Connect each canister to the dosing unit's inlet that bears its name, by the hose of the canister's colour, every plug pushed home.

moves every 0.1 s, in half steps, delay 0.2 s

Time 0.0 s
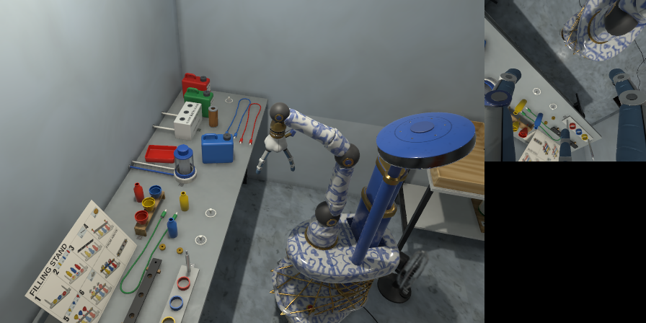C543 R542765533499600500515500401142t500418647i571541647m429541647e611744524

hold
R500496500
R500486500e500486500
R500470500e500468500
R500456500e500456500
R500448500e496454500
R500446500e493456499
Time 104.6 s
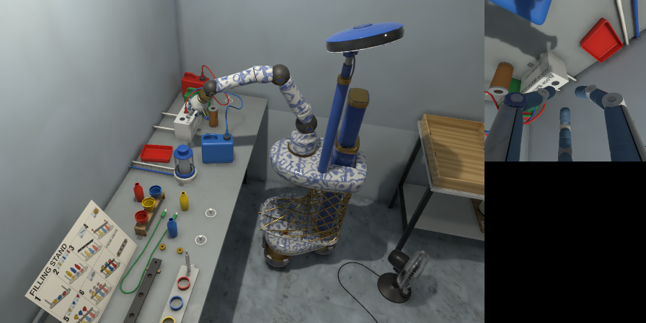C543 R444792654455584532411459483036t500474647i523513647m477513646e551723639

R494500455515438479500
R493502453514438481500
R492504451515438483500
R493506448515438485500
R492506445516438487500
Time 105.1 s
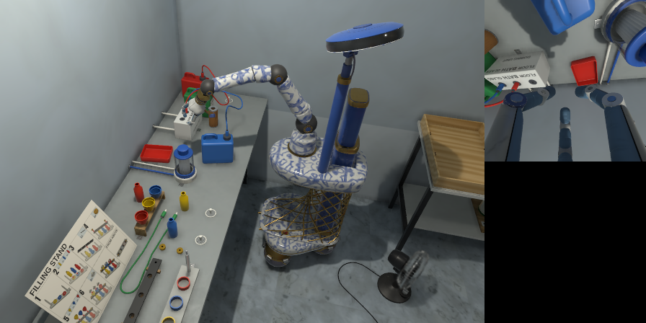C543 R442792642458588520429481432036t500474647i523513647m477513646e548725641

R493508447513444490500
R492508451509454492500
R494506461507468495500
R495504467505480496500
R497502482502490499500
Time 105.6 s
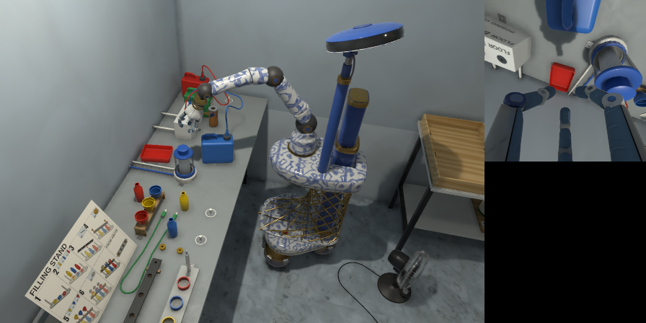C543 R441794628459591511470498405036t500474647i523513647m477513646e544727641

hold
hold
hold
hold
B500502500
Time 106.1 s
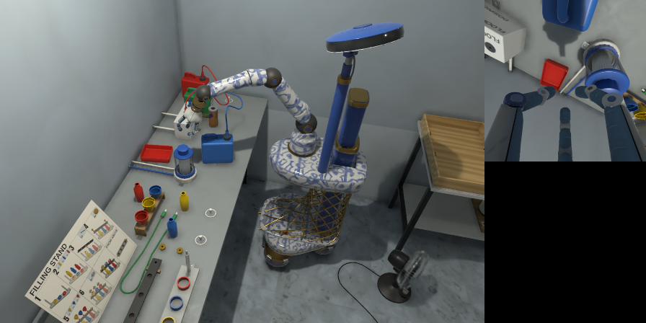C543 R440795623460591509479500402036t500474647i523513647m477513646e543729641

B500505500
B500508500
B500512500
B500516500
B500519500
B500522500
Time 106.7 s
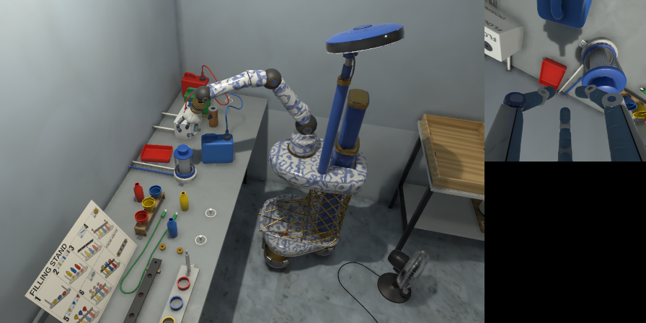C543 R439795620460591509479500402036t500474647i523513647m477513646e542729636

B500526500
B500530500
B500532500
B500535500
B500538500
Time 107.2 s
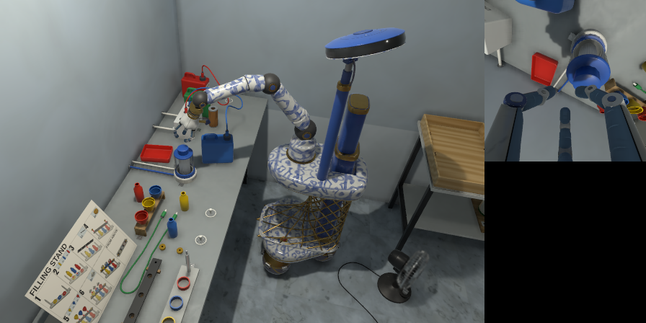C543 R437795609460591509479500402036t500474647i523513647m477513646e540729626

B500541500
B500543501
B500545501
B500548500
B500550500
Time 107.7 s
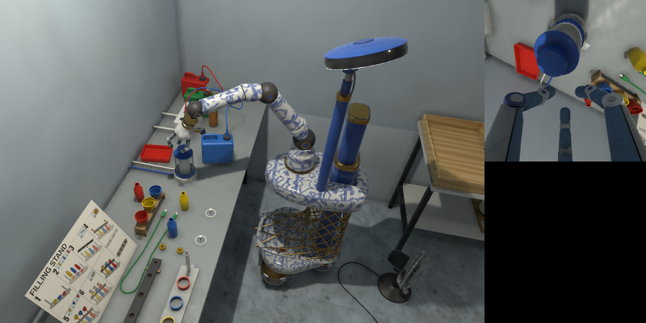C543 R433795589460591509479500402036t500474647i523513647m477513646e536729606

B500552500
B500553500
B500555500
B500556500
B500557500
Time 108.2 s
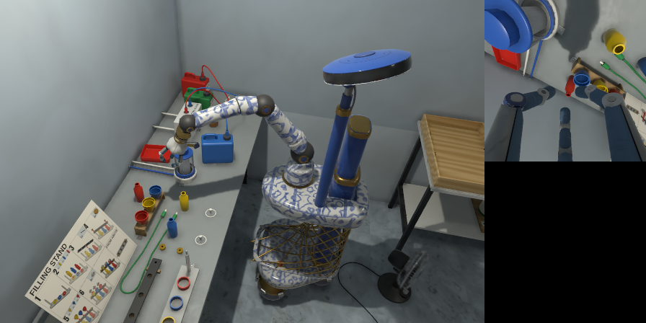C543 R427795563460591509479500402036t500474647i523513647m477513646e530729580

B500557500
B500558500
B500559500
B500559501
B500558501
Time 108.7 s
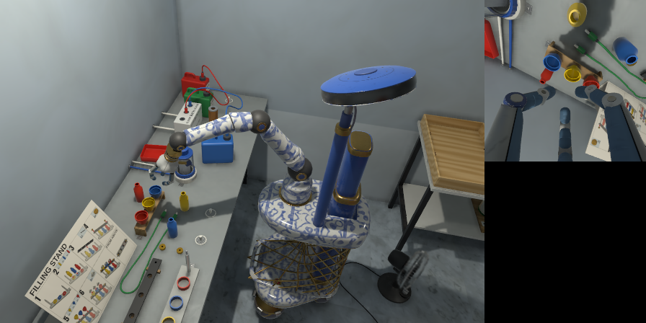C543 R421795534460591509479500402036t500474647i523513647m477513646e524729551

B500558500
B500558500
B500557500
B500555500
B500554500
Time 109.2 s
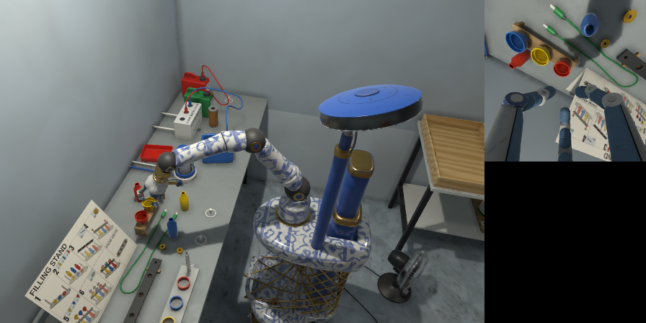C543 R415795501460591509479500402036t500474647i523513647m477513646e517729516

B500553500
B500552500
B500550500
B500547501
B500545501
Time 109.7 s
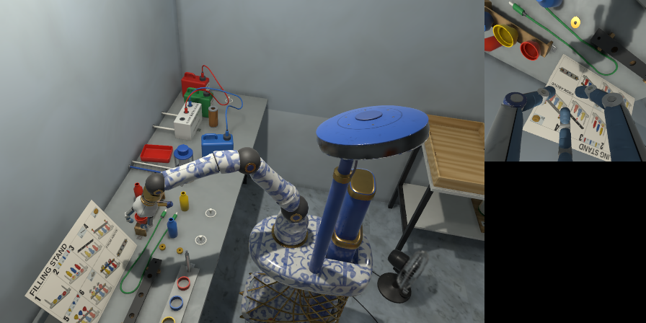C543 R410795476460591509479500402036t500474647i523513647m477513646e513729494

B500543500
B500540500
B500537500
B500535500
B500532500
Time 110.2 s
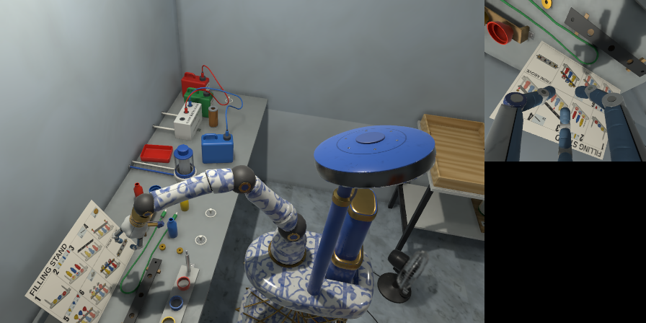C543 R405795453460591509480500402036t500474647i523513647m477513646e508729471

B500528500
B500525500
B500522500
B500519500
B500515500
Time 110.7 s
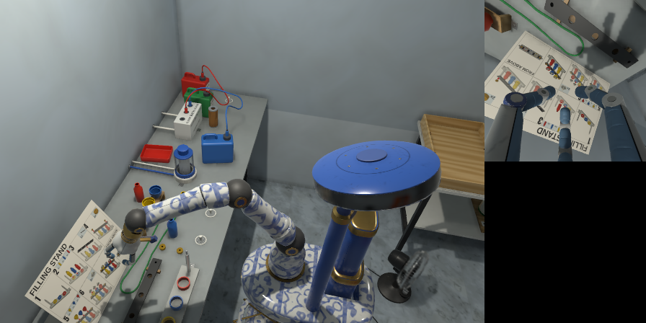C543 R402795438460591508480500402036t500474647i523513647m477513646e505729455

B500511500
B500508500
hold
hold
hold
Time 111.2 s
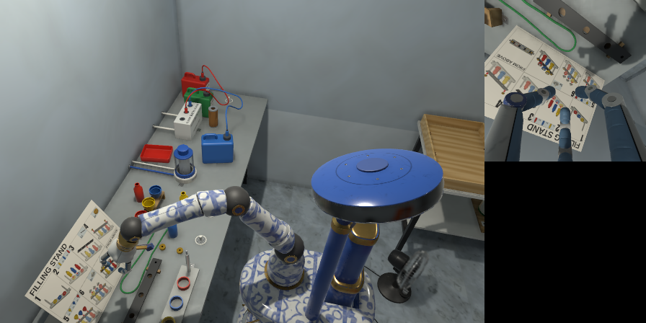C543 R400795431460591508480500402036t500474647i523513647m477513646e503729448

hold
hold
hold
hold
R500520500498500496500
R498546501499502492500
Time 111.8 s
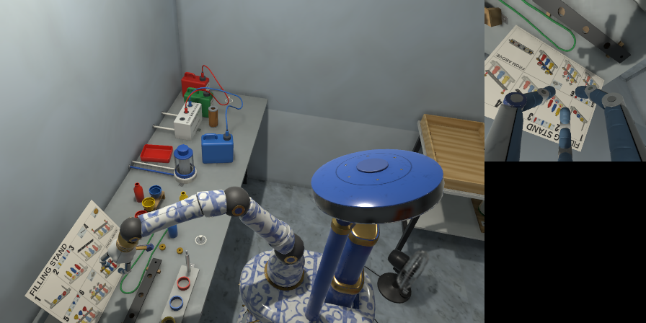C543 R400795431460591508480500402036t500474647i523513647m477513646e503729448

R493576505496504484500
R490592507493506479500
R487602510494506474500
R485604511494506474500
R484604509492506475500
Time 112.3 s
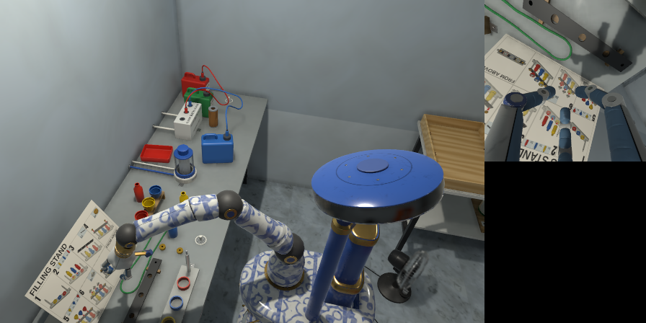C543 R399809431469595507477499403036t500474647i523513647m477513646e496735449

R486602508493504477500
R490592507496502484500
R494578507499502492500
R498556505498502496500
R498538501
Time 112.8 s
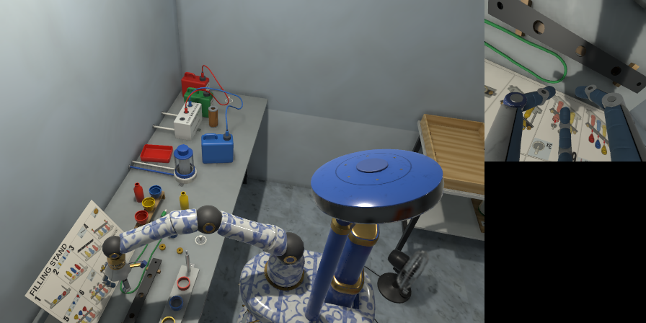C543 R396835433490599502473499404036t500474647i523513647m477513646e480755449

R498520501
hold
hold
hold
hold
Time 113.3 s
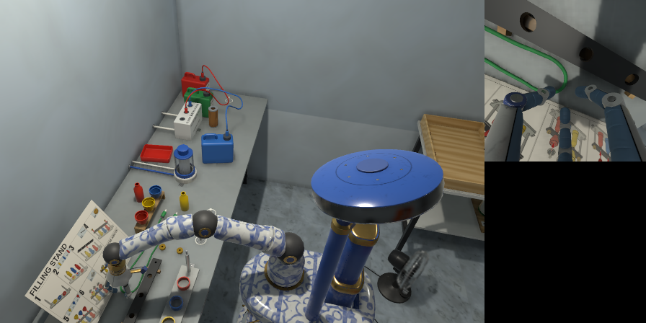C543 R396845434492600501472499404036t500474647i523513647m477513646e477760450

hold
R500502500
R501506502
R501510502
R501510502
R501510502
R499512503
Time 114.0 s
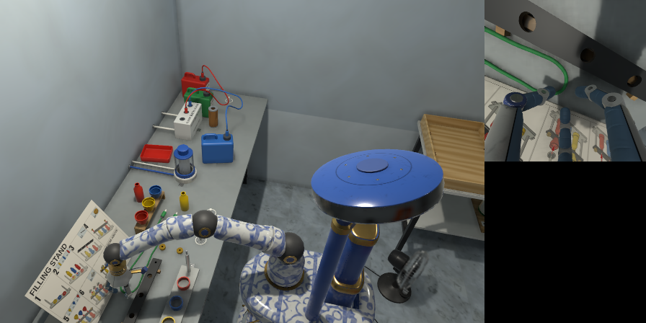C543 R396846434491600502472499404036t500474647i523513647m477513646e477761450

R499512503
R501512502
R501512502
R500512500
R500512500
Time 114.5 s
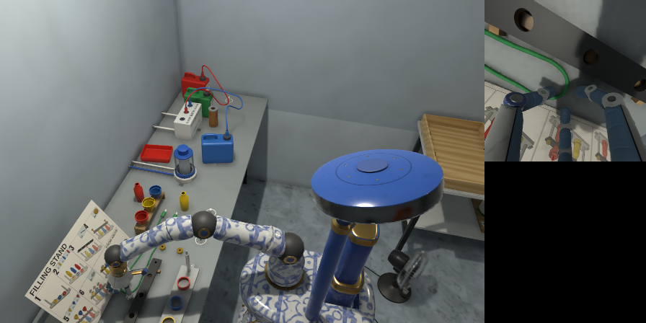C543 R396849435492600502472499404036t500474647i523513647m477513646e477762450

R502510499
R500510500
R500510500
R500500500
hold
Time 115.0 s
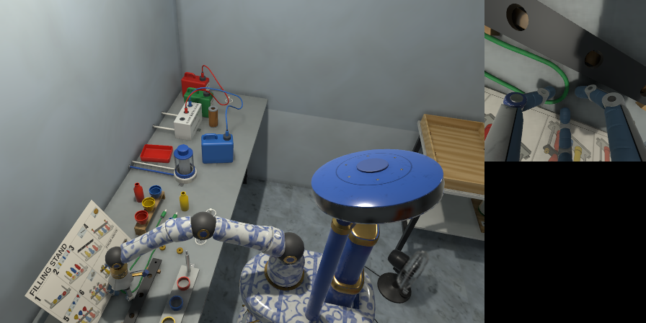C543 R396852434491600501472499404036t500474647i522513646m477513646e476763450

hold
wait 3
R500502500t500502500i499499500m501499500
R500504500502498499500t500505500i496497500m504498500
Rt500505500
Rt500505500i496498500m504498500
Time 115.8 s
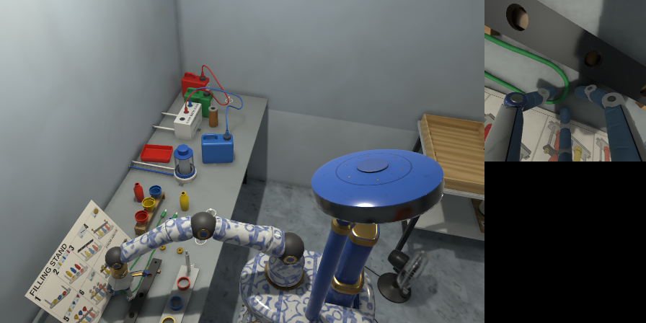C543 R396852434492600502473499404033t500476647i522513646m478512646e476763450

Rt500505500i496498500m504498500
Rt500505500m504498500
Rt500505500i497498500m504498500
Rt500505500i497498501m504498500
Rt500505500i497498501m504498500
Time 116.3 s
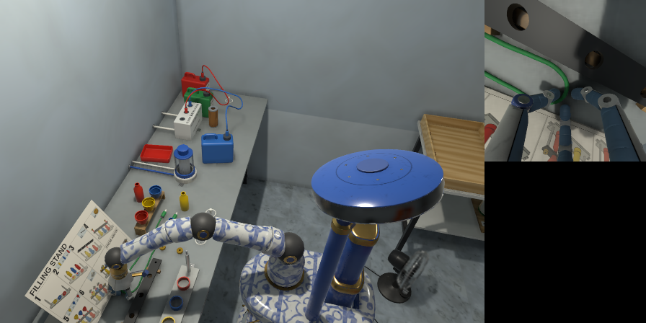C543 R396852434492600502473500404020t500484647i516510646m484509646e476764450

Rt500505500i497498501m504498500
R498494501t500505500i496498500m504498500
R498486501t500505500i496498500m504497500
R498474501497500503500t500506500i495497500m504497500
R501464502493500505500t500505500i496497500m504497500
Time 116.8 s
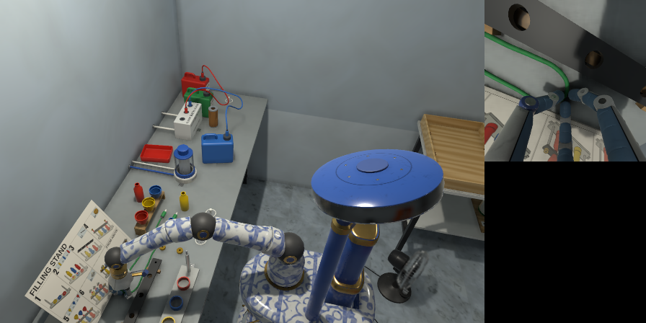C543 R396851435492600502473500404009t500490647i512507647m489507647e476763450

R502460506492500506500t500506500i495497500m504498500
R502462506492500506500t500506500i495497500m505497500
R502474504t500503499i497498499m503498499
Rt500503497i495497497m505496497
Rt500501498i497497498m503497498
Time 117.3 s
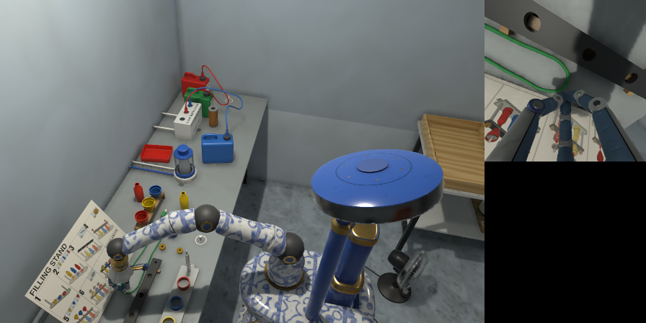C543 R396842435487599497473493404000t500495649i508505648m492505648e479757453

Rt500504497i494496497m506496497
Rt500505497i493495496m507495496
hold
R500504500501500497500t500499498i499499498m501499498
R499506498502500495500t500488499i508505499m492505499
R499510498501500493500t500481499i515509499m485509499
R501514497503500492500t500483500m485509500
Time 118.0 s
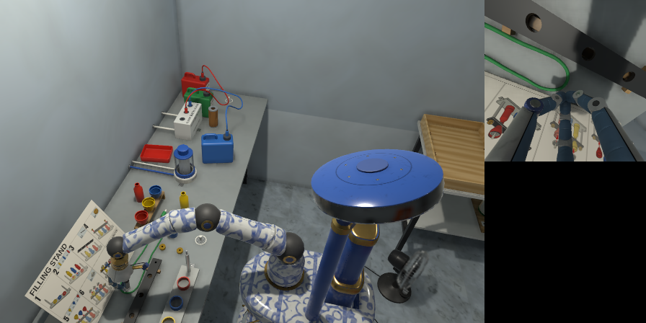C543 R396842435489599497473494404000t500492647i507504647m493504647e479757453

R499514498503500492500
R499516498503500492500
R497516499501500493500
R499516498502500495500
R499516498502500495500
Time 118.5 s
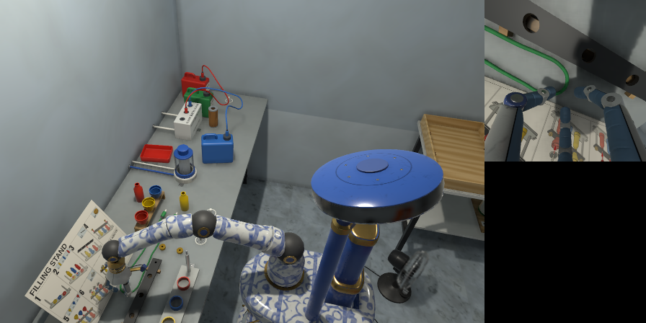C543 R396846435495600499473498404035t500474647i521512646m478513646e476763451

R500514500503500497500
R500516500
R500512500
R500512500
R501510502
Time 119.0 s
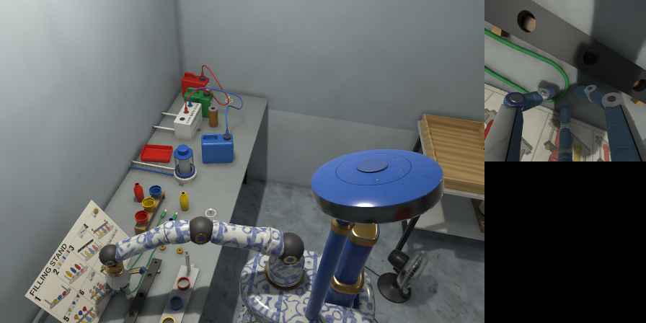C543 R396850435499600501473501404036t500474647i522513646m477513647e474769449

R500508500
R500504500
R500502500
hold
Ri501500501
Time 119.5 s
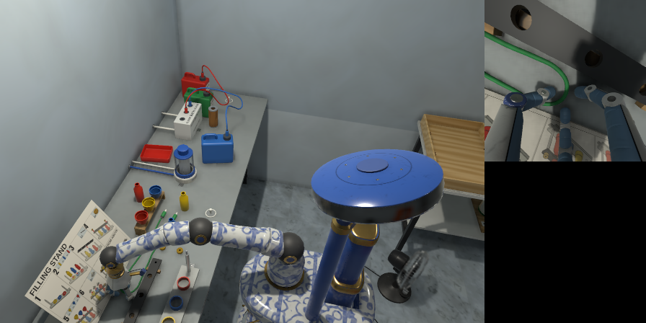C543 R396852435499600501473500404036t500474647i522513646m477513646e474770449

hold
Rt500503500i499499500m502499500
Rt500505500i496498500m504498500
hold
Rt500505500i496498500m504498500
Rt500505500i496498500m504497500
Rt500505500i496498500m504497500
Rt500505500i496498500m504497500
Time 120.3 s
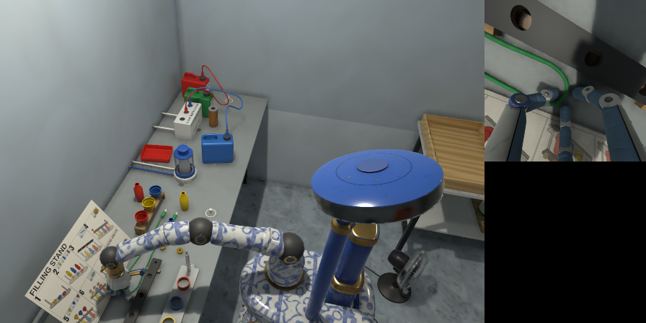C543 R396852435499600501473500404026t500480647i518511646m481511646e474770449

Rt500505500i496497500m504498500
Rt500505500i496497500m504498500
Rt500505500i496497500m504498500
Rt500505500i496498500m504498500
Rt500505500i496498500m504497500
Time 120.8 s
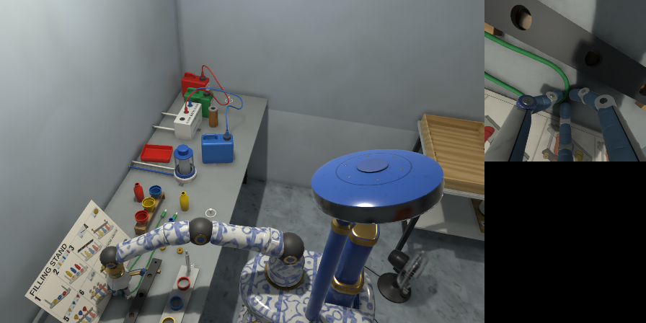C543 R396852435499600501473500404012t500488647i513508646m487508647e474770449

Rt500506500i496497500m504497500
Rt500506499i495497499m505497499
R500504500t500503499i494496499m506496499
Ri495497498m507496498
R500504500t500507496i493496496m507496496
R500504500t500512494i488493493m512493493
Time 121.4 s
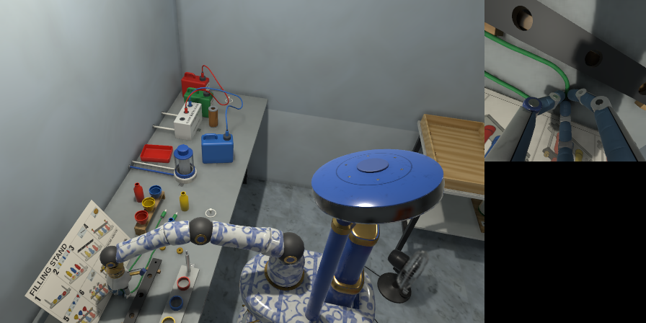C543 R396852435499600501473500404007t500490649i511506648m489506649e474770449

R500502500t500516492i483491489m517490489
Rt500516492
R500502500
hold
hold
R500504500
hold
R500502500
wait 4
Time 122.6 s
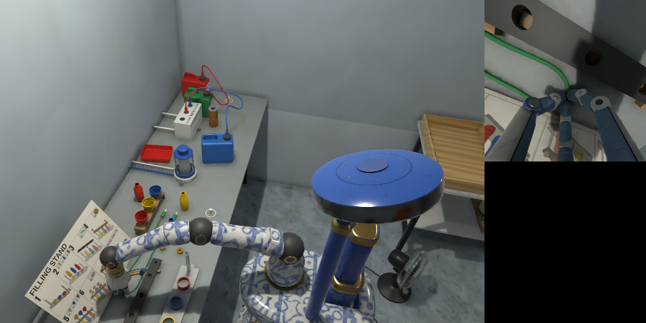C543 R395852435499600501473500404006t500492648i511506648m489506648e474770449

hold
R500504500
hold
R500502500
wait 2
R502498499
R500494500
R500488500
R500484500
R500478500497500503500
R501476502494500507500
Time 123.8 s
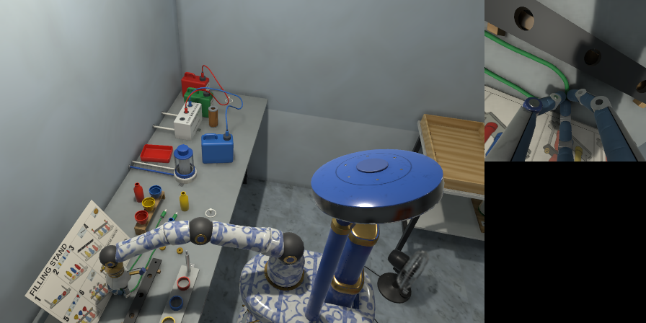C543 R395850435499600501473500404005t500492648i511506648m489507648e474769449

R504474505492500508500
R504474505492500508500
R503476503494500507500
R503480501
R502488499499500503500
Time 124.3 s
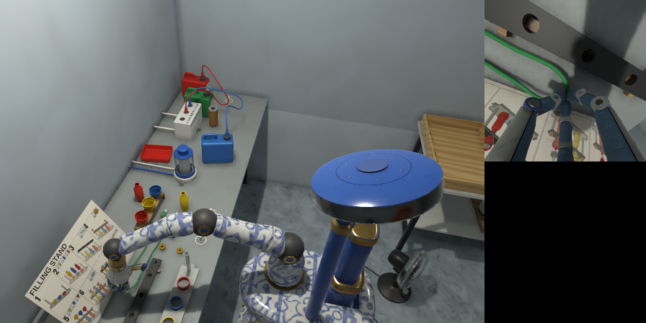C543 R396844435493600496473494404005t500493648i511506648m490507648e477762452

R500496500
hold
hold
R503490503490500502500
R505478507478498505500
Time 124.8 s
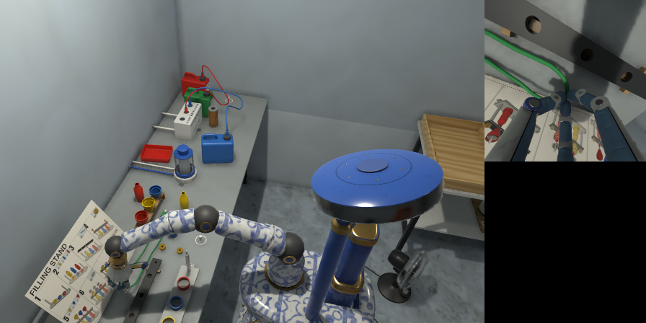C543 R396842435491599495473493404005t500493648i511506648m490507648e478758454

R507460512467496510500
R508450514459496511500
R511442517455496512500
R510440519453496513500
R510434519455496512500
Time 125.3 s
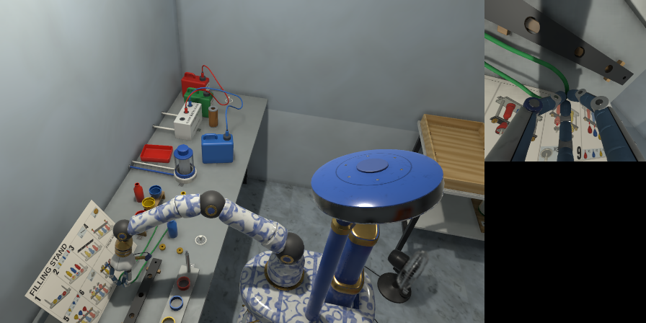C543 R397833437485594471476468408005t500493648i511506648m490507648e483752465

R512426523457498512500
R514420529459500511500
R513416536461502510500
R513416542465506510500
R514418548467510510500
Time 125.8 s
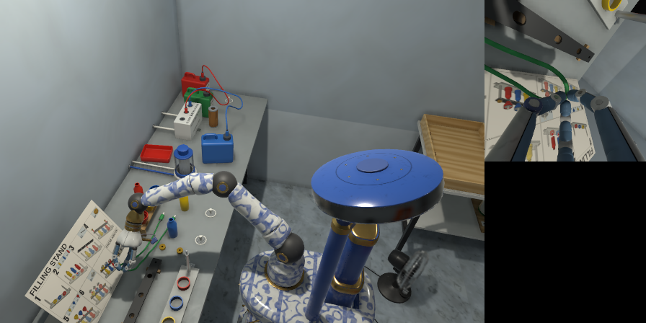C543 R400812443475573436483432428005t500493648i510506648m490507648e495747488

R514422555469514509500
R513426557472516510500
R514428559472518512500
R516430563474520511500
R515430565478522509500
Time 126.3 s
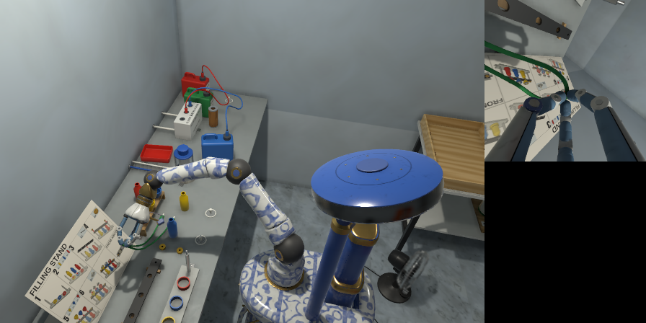C543 R404791457460552424483415451005t500493648i510506647m490507648e509744501

R515430565482522508500
R514430564483524507500
R515430565486524508500
R516426563486524508500
R515426561485524511500
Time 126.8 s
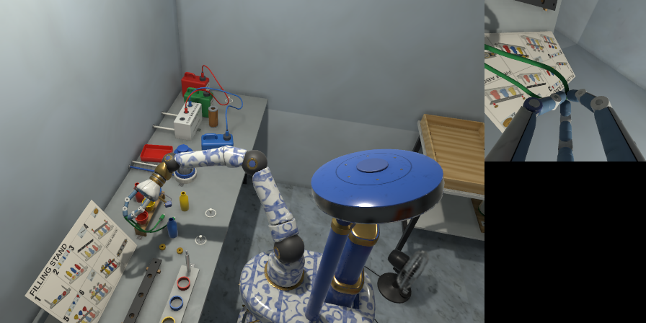C543 R406775472443537427481407468005t500493648i510506647m490507648e520740506

R515424557483524511500
R514422555484522513500
R517418549485520515500
R516414543485518515500
R516410537487518514500
